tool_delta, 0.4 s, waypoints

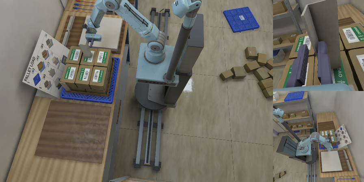R -323 1089 793, -12 0 -99, -99 0 12, 17. Base. Camera 1391, 0 92 39, 100 0 0

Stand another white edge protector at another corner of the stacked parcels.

R509506504500464500500 B500500500
